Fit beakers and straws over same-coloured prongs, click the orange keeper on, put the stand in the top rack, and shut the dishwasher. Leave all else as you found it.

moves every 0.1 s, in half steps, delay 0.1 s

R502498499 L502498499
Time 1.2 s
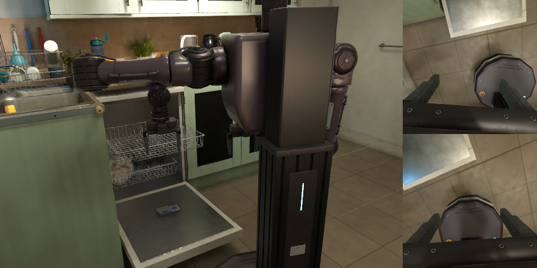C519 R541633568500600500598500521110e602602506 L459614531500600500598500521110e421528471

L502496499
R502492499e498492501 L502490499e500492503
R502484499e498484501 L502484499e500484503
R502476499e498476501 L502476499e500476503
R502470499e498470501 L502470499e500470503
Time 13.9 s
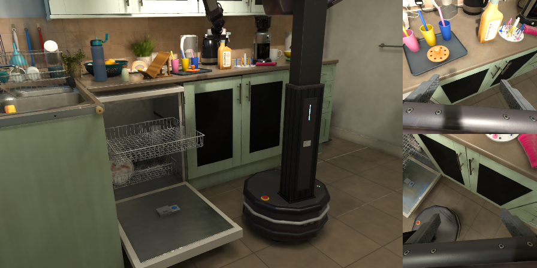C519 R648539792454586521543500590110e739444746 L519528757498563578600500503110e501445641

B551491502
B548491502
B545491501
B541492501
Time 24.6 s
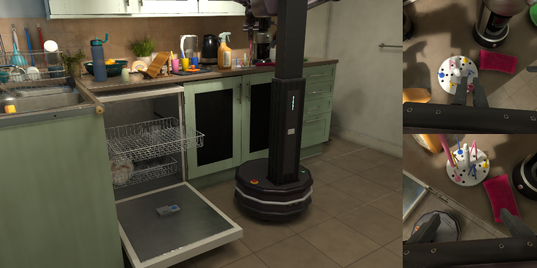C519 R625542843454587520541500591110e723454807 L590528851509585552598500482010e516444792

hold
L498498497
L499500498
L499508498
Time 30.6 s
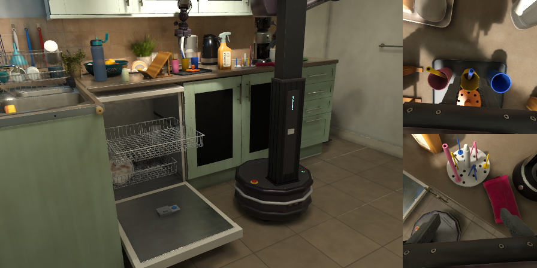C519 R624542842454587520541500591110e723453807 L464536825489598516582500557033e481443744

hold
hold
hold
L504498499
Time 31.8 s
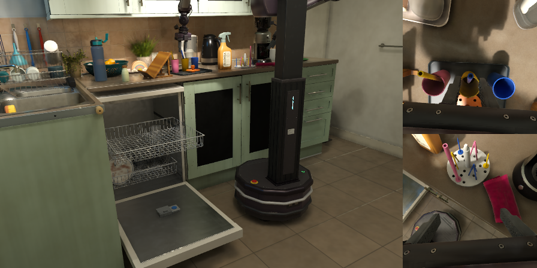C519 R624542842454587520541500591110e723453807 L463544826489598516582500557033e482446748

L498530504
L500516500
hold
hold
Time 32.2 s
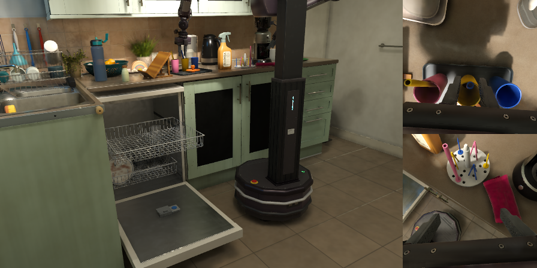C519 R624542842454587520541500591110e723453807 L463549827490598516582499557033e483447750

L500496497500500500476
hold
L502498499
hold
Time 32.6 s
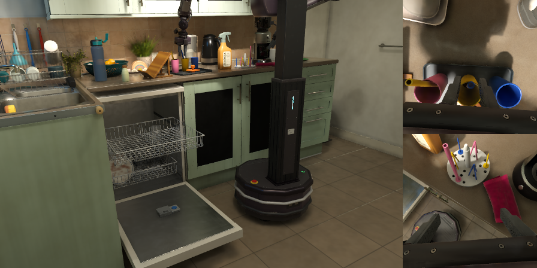C519 R624542842454587520541500591110e723453807 L463549827490598516582499557031e483447750

hold
hold
hold
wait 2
L505472494508500507500
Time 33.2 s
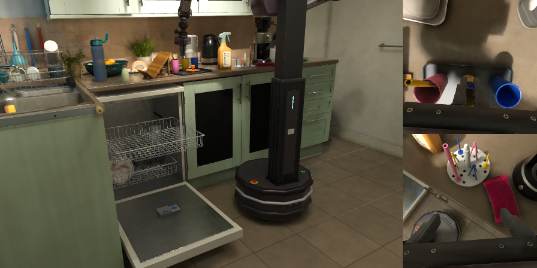C519 R624542842454587520541500591110e723453807 L463549827490598516582499557010e483447750

L509442488517500512500
L511424484521500514500
L512414483523500517500
L520412487525500519500
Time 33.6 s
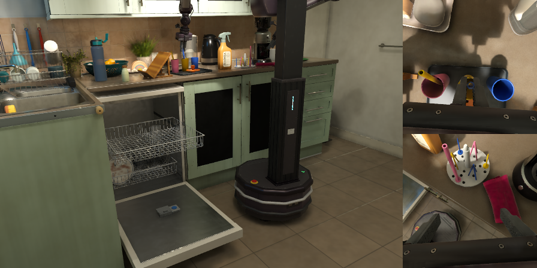C519 R624542842454587520541500591110e723453807 L464536825481594528582499557010e480443733

L530416497523500517500
L553438517517500512500
L576462540510502507500e500488533
L587484554e501486570
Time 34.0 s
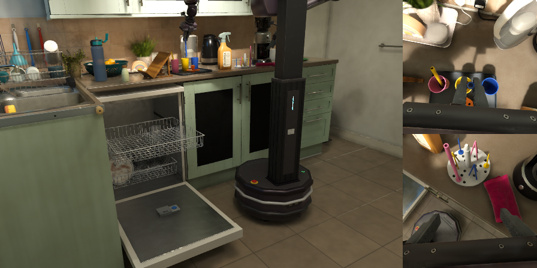C519 R624542842454587520541500591110e723453807 L473520826471586542582500557010e480442727

L592496558501502502500e506492586
L594502557500502500500e513492593
L594502554500504500500e518492599
L593498552e527494598
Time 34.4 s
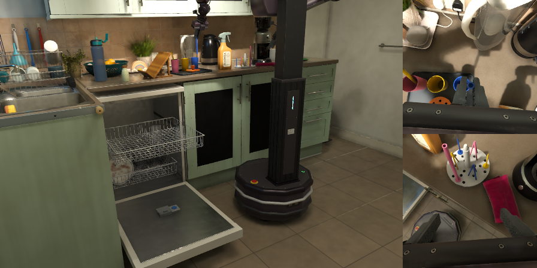C519 R624542843454587520541500591110e723453807 L493520840471585544583500555010e482440747

L593498552e535496599
L594498554500502500500e543500593
L594496554500504500500e549498591
L594494551
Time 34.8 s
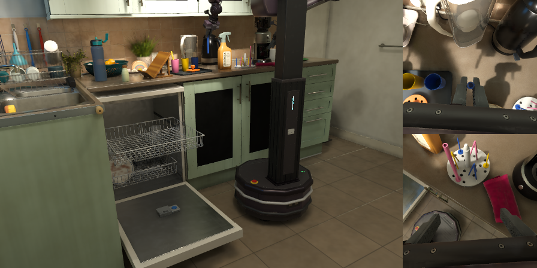C519 R624542842454587520541500591110e723453807 L514520852471585544584500554010e491439768

L595492548500502500500
L595494546500504500500
L597494542e572502571
L601498526502502499500e572498561
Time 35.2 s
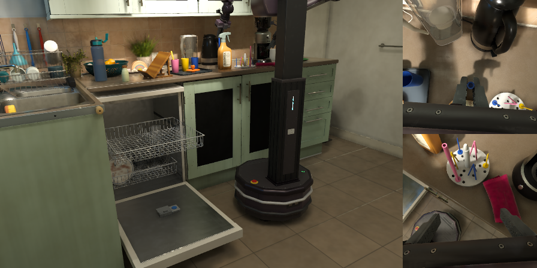C519 R624542843454587520541500591110e723453807 L536519864472585545586501552010e506439785

L601504511502504499500
L596516494e557536542
L585526486e547572529
L552538486e534570514
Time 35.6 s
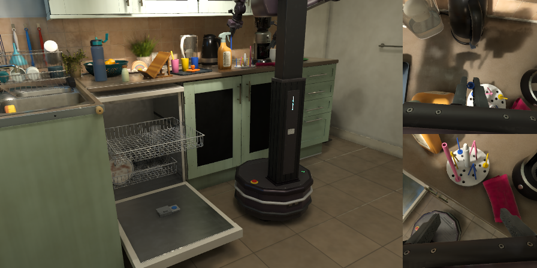C519 R625542842454587520541500591110e723453807 L561522865474585546586500550010e519447794

L520544493500502500500e516540505
L502528496
L499508496
hold
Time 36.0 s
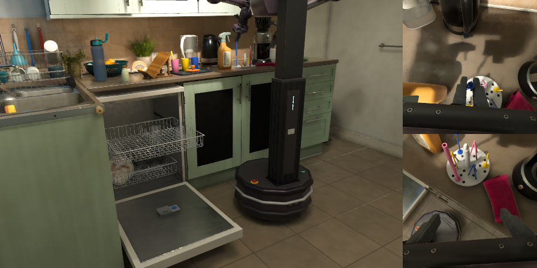C519 R624542843454587520541500591110e723453807 L563528865474585546587500550010e521452794

hold
hold
hold
hold
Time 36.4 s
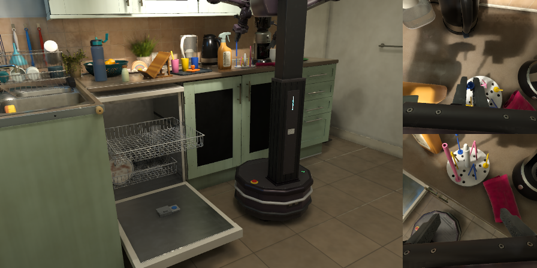C519 R625542842454587520541500591110e723453807 L564528865474585546587500549010e521452794

L495498496
hold
hold
hold
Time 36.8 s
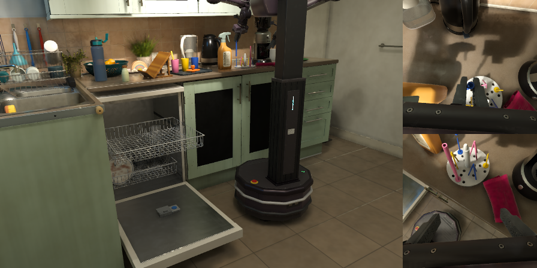C519 R624542843454587520541500591110e723453807 L563528865474585546587500549010e520452794

L499508496
L499518496
L499522496
L499526496
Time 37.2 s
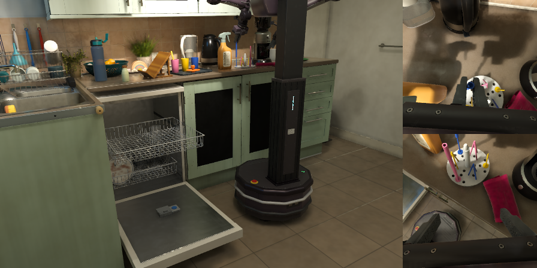C519 R624542843454587520541500591110e723453807 L563532865474585546587500549010e521454794

L498538497
L499552498
L500554497
L499548496502500499522
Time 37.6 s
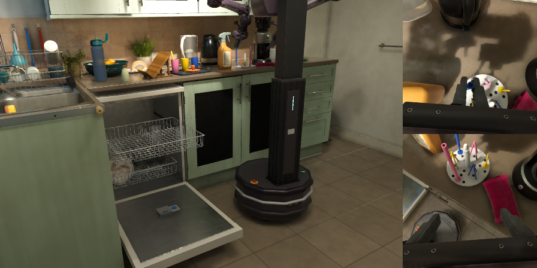C519 R624542843454587520541500591110e723453807 L563542865474585546587500550010e522460793

L499526496
L498506497500500500500
L498498497
hold
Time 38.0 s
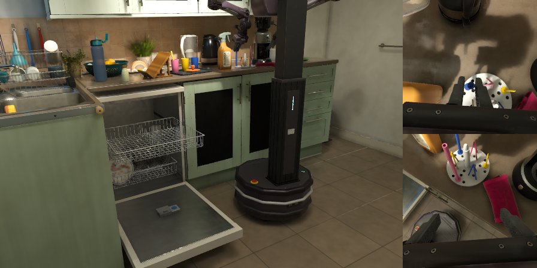C519 R624542842454587520541500591110e723453807 L563546865474585546587500550032e522461793

hold
hold
hold
hold
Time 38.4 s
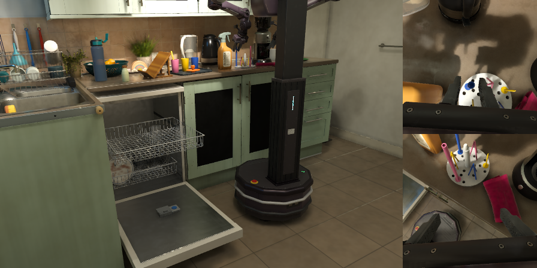C519 R624542843454587520541500591110e723453807 L563546865474585546587500549032e522461793

hold
hold
hold
hold
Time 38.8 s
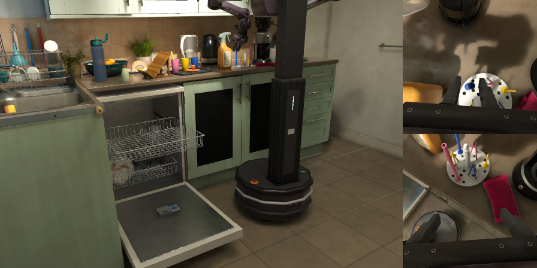C519 R624542843454587520541500591110e723453807 L563546864474585546587500550032e522461793

L499470496
L498440497
L496416501
L489406506499500498500
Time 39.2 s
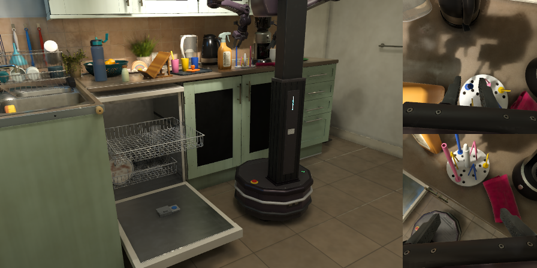C519 R624542843454587520541500591110e723453807 L563535865474585546587500549032e520457793

L465416524498500497500
L440436541495502496500
L424450543494504495500
L414460533492504493500
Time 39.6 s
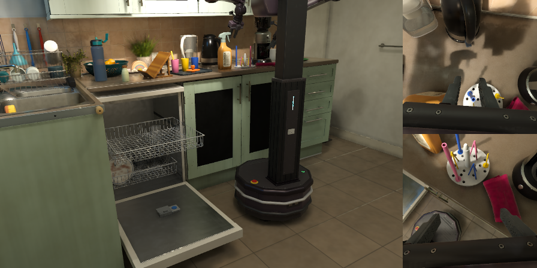C519 R625542842454587520541500591110e723453807 L552519873477587543588499548032e515450791

L409480499492504493500e453484468
L409496466492504493500e439494453
L410510445494504495500e436502443
L416518436494504495500e440508438
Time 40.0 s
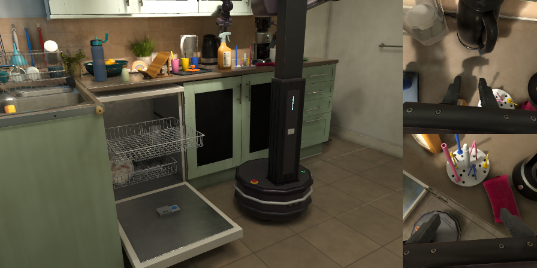C519 R624542843454587520541500591110e723453807 L531518868483591538589497545032e502448781

L419520434494504495500e445506434
L417518435494504495500
L416516436494504495500
L416514436494502495500
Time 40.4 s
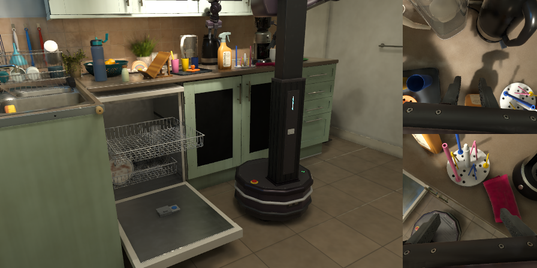C519 R624542842454587520541500591110e723453807 L513522854488593534590496543032e489449764

L417512438492502493500
L415510439492504493500
L414508437494504495500
L414506440494504495500e483488445
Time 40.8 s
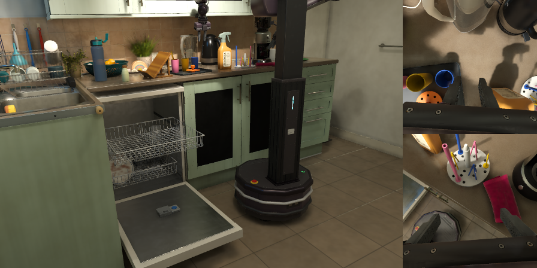C519 R624542842454587520541500591110e723453807 L494525841493595529591494541032e483450748

L414504440494504495500
L413500443494502495500
L413500443492502496500
L413500443492504496500
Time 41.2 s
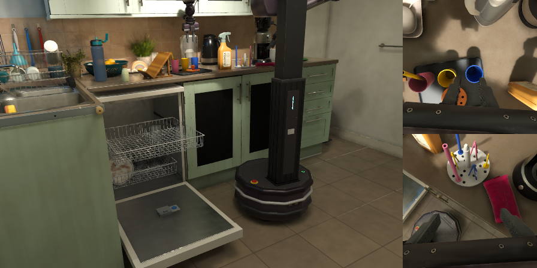C519 R624542842454587520541500591110e723453807 L474526828498597524592493539032e480448738

L415502442494504495500
L415502442494504495500
L416510443494502495500
L424520450495502496500
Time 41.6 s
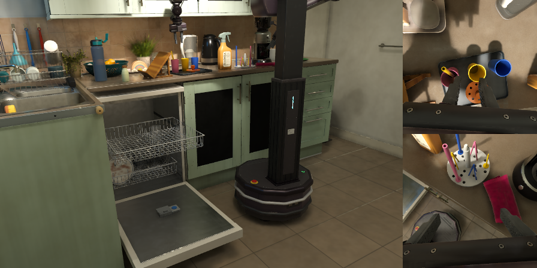C519 R624542842454587520541500591110e723453807 L454527816503598520593490536032e480447734

L452536466496502498500
L481546485
L496530495
hold
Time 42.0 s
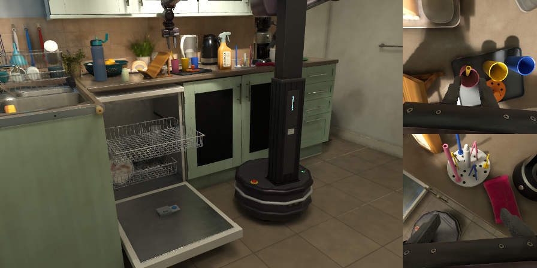C519 R624542842454587520541500591110e723453807 L447535811504598518593490536032e480450736

hold
hold
L503498498
hold
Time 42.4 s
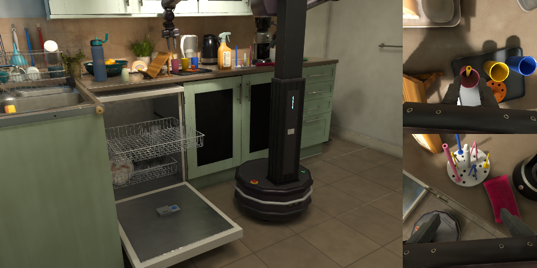C519 R624542842454587520541500591110e723453807 L447535811504598518593490536032e480450736

L504500499
L506498498
L506498498
hold
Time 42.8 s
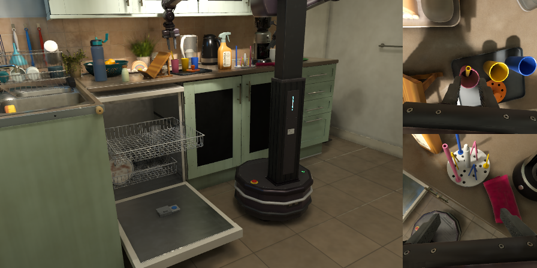C519 R624542842454587520541500591110e723453807 L447535811504598518593490536032e480450736

hold
L501514502
L500530507e502506529
L499540511
L497542512
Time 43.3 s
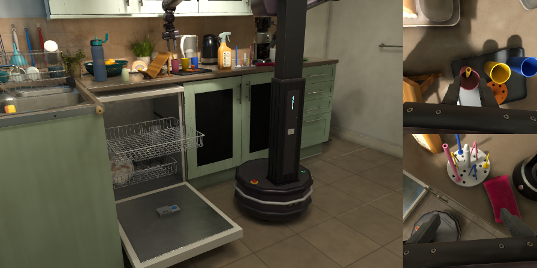C519 R624542842454587520541500591110e723453807 L447540812504598518593490536032e481451740

L499542508500502500500
L499532506
L501516502
hold
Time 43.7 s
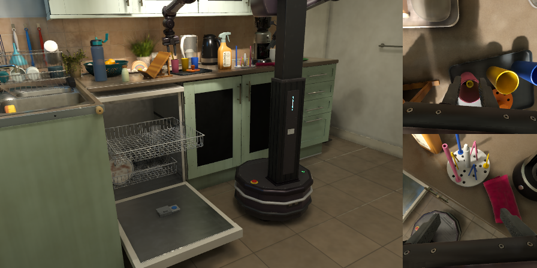C519 R624542842454587520541500591110e723453807 L446549815504598517593490535032e482454744

hold
L503496498500500500477
L502498499
hold
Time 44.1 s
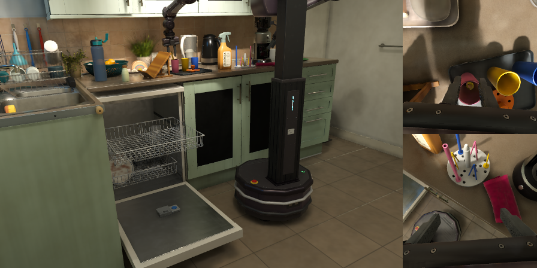C519 R624542842454587520541500591110e723453807 L446549815504598518593490535032e482454744

hold
hold
hold
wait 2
L505472494508498507500
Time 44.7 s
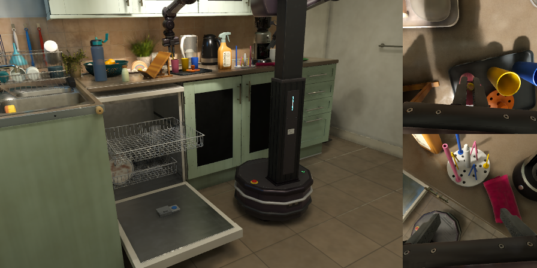C519 R624542842454587520541500591110e723453807 L446549815504598517593490535010e482454744

L509442488517498512500
L512422483521500514500
L517414482523502517500
L521412489523502517500
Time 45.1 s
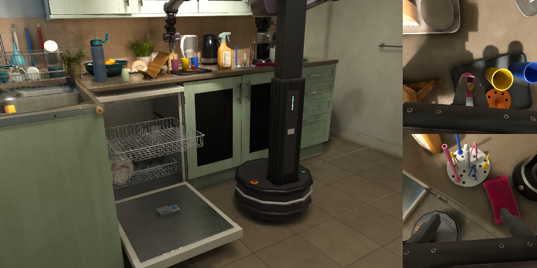C519 R624542842454587520541500591110e723453807 L448536812495595530594494534010e480448723

L529416498522502516500
L550434520520506513500
L573456540513510507500
L586476553505510504500
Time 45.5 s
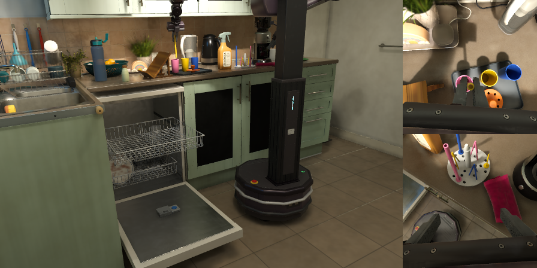C519 R624542842454587520541500591110e723453807 L456520814486588545595500531010e481445712

L591488559501512502500
L592494561500512500500
L592496558500512500500e492504562
L592494558500512500500e496502571
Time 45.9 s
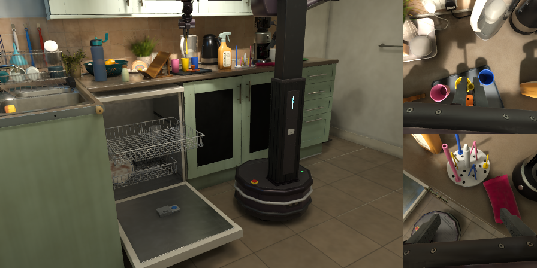C519 R624542843454587520541500591110e723453807 L478518829490588547598500521010e480447723

L591494556500512500500e499506571
L594498554499514498500e502510572
L594498554502512499500e508504577
L596496553500512500500e511508577
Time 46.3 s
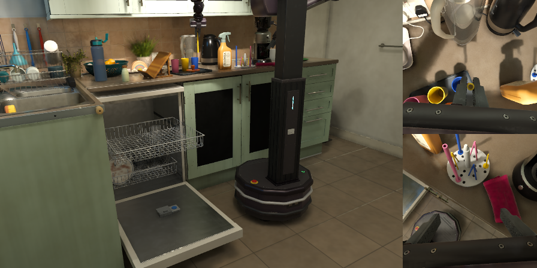C519 R624542842454587520541500591110e723453807 L499517842494588548599500512010e481448738

L594496551500512500500e515506579
L596500550500512500500
L595498548500512500500
L598496546502512499500
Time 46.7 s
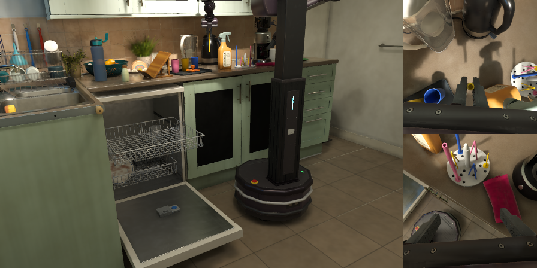C519 R624542843454587520541500591110e723454807 L518517853498588548600500503010e485449756

L598500543500512500500
L599502540500512500500
L599504538500512500500e547504572
L600504535502512499500e552500568
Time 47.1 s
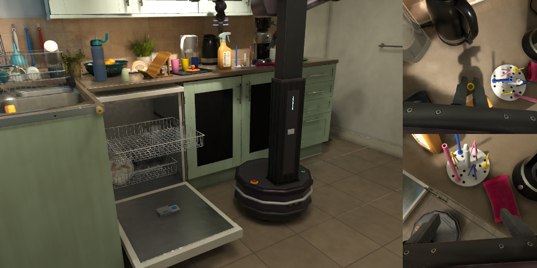C519 R624542843454587520541500591110e723453807 L540517863503588548600500494010e495451772

L601502533503512500500e554500564
L601504531501512502500
L602504528500512500500
L602506525500514500500
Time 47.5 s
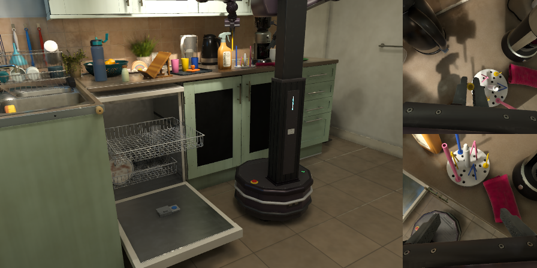C519 R624542842454587520541500591110e723453807 L563519871507588547599501485010e508452786

L599508525502512499500
L595514523502510499500e574504544
L586520520500510500500e575504539
L553530513500508500500e549514521
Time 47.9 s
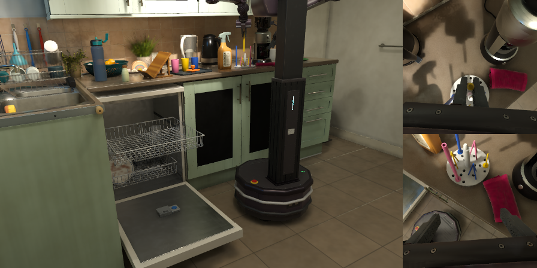C519 R624542843454587520541500591110e723453807 L585522877511588547597500476010e524453796

L521540501e523518507
L500526497
L496508495502500499500
hold
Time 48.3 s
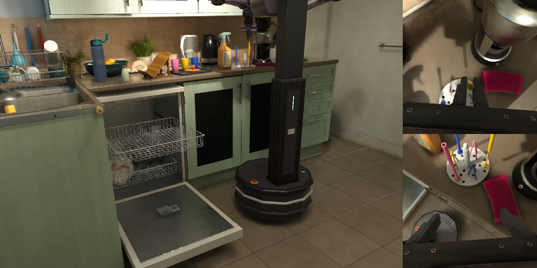C519 R624542843454587520541500591110e723453807 L591528878512588546596500474010e526455796

hold
hold
hold
L496496498
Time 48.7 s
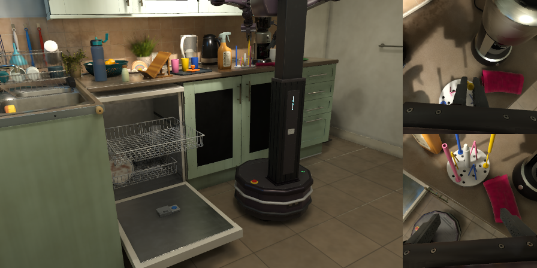C519 R625542843454586520541500591110e723453807 L591528878512588546596500474010e527456796

L495496496
hold
hold
hold
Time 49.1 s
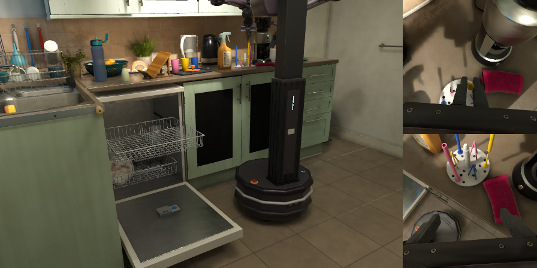C519 R624542843454587520541500591110e723453807 L590528878513588546596500474010e526455796

hold
L498508497
L496518498
L496522498
